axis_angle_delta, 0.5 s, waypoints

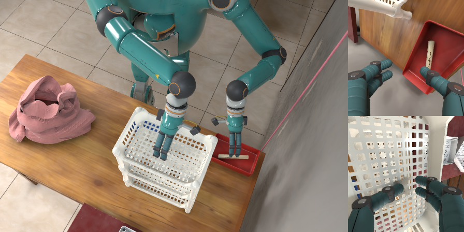R 618 123 326, 44 -12 -89, 86 -24 45, 20, tips 0 -13 140, 12 25 146, -12 25 147. L 491 363 126, 53 14 -83, -84 -4 -54, 50, tips 0 34 145, 12 -33 147, -12 -33 147. Base. Camera 975 179 1222, -47 -4 -88, -15 99 3

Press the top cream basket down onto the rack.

right position: 0.2 -0.1 -2.1; rotation: -0.19 0.95 -0.24 0.4; gripper: 5.6; thumb: 0.0 -3.7 0.9; index: 0.0 0.0 0.0; middle: 0.0 0.0 0.0
left position: 0.3 0.0 0.1; rotation: 0.08 -0.97 0.22 0.1; gripper: 5.0; thumb: 0.0 0.0 0.0; index: 0.0 0.0 0.0; middle: 0.0 0.0 0.0
